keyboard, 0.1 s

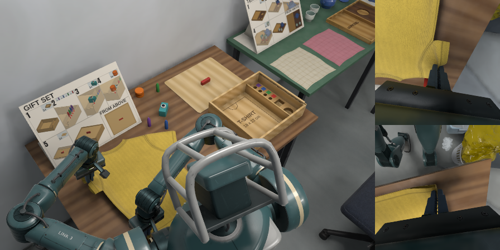R -137 1125 460, -11 99 -8, -76 -13 -64, 4. L -364 1095 658, -18 98 1, -76 -13 -63, 3. Base. Camera 1172, 0 76 64, 100 -1 0

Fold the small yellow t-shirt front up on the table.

R> d3 r3 w3 k1 j1 x1 L> d6 r7 w5 k1 j2 x1
